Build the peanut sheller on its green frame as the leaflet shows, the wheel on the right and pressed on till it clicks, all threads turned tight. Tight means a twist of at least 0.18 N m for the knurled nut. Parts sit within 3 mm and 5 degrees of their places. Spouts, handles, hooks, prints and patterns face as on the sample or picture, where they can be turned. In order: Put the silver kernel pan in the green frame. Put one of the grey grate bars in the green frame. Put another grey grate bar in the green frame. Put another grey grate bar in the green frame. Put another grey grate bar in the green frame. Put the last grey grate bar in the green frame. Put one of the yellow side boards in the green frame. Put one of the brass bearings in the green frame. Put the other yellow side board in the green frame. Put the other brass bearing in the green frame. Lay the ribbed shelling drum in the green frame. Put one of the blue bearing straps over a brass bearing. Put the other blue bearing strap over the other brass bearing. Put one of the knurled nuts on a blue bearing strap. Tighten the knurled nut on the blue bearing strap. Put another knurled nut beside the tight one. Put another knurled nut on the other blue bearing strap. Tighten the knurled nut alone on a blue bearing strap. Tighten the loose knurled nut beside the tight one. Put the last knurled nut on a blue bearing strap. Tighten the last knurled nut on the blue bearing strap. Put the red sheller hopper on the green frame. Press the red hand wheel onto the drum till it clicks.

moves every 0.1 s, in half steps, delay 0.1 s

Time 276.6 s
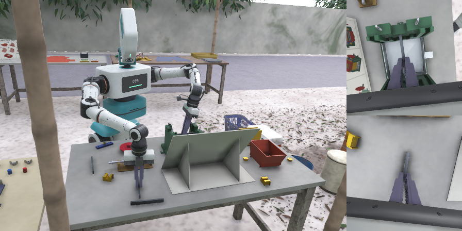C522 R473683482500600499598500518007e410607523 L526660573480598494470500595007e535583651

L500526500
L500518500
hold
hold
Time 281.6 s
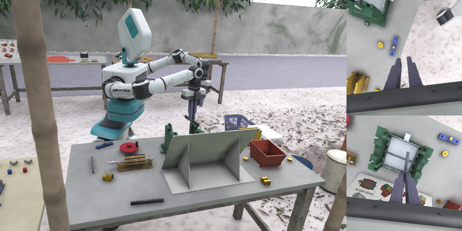C522 R535634568500600500587500550007e470584534 L552635634500600500428500570016e515568700

R497498501500480500500
R496498500500468500500
R496496500500456500500
R493496501500446500500
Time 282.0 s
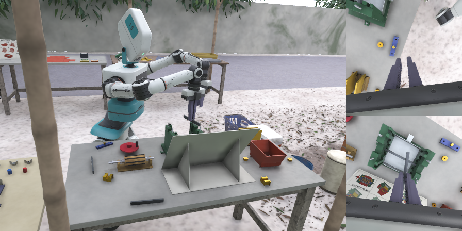C522 R534634569500600500578500562007e470585534 L552635634500600500428500570016e515568700

R493498501500442500500
R493496501499440502500
R493496501499438502500
R492496503500436500500
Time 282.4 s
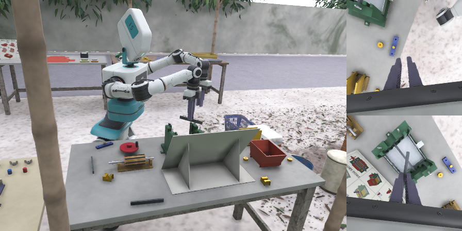C522 R533633569500600500544500590007e470585533 L552635634500600500428500570016e515568700

R493498501500436500500
R493498501500438500500
R493500501500442500500
R493514501500452500500
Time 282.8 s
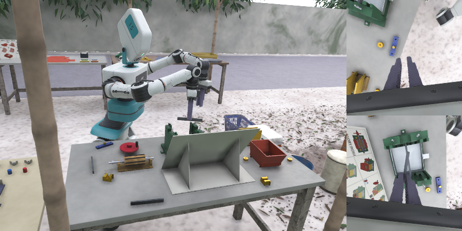C522 R531633569500600500497500600007e470587532 L552635634500600500428500570016e515568700

R496528500500466500500e494508493
R497530501500484500500
R499524502500496500500
R500514500
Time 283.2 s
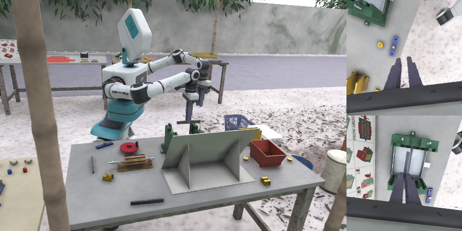C522 R530638569500600500471500596007e469588531 L552635634500600500428500570016e515568700

R501504498500500500500
hold
hold
R496504500501500496500
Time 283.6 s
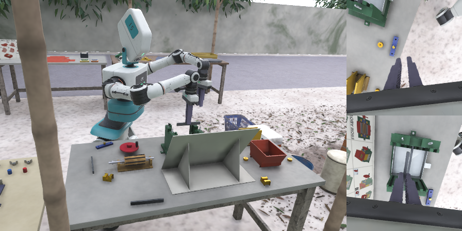C522 R530640569500600500470500595007e469589531 L552635634500600500428500570016e515568700

R490512498503500493500
R484518496504500491500
R484520496504500491500
R490524498502500494500
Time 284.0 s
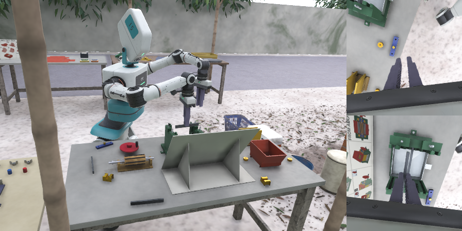C522 R528643569506600502470500595007e464591527 L552635634500600500428500570016e515568700

R494528500
R494520500
R493508497
R494508498499500504500
